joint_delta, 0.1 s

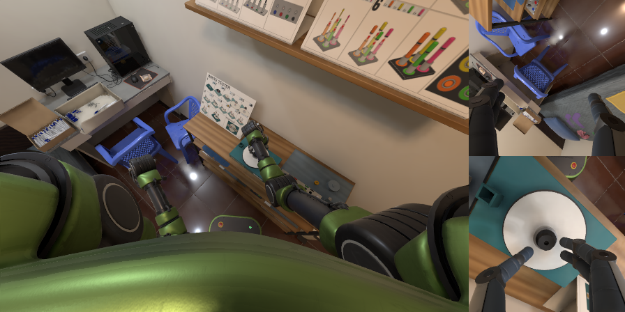R joints -21 23 62 -36 -93 -77, 571 -98 110, -2 5 -100, -15 99 5, 41, tips 0 -30 146, 12 28 147, -12 28 146. L joints 35 -18 124 -26 -106 -32, 326 462 215, 42 39 -82, -90 5 -44, 126, tips 0 75 145, 12 -74 147, -12 -74 147. Torso joints 816. Base. Camera 95 6 981, 44 4 -90, 8 -100 0

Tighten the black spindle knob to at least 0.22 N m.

R501421612503696194501t500500500i500500500m500501500 Li500500500m500500500 B500500500
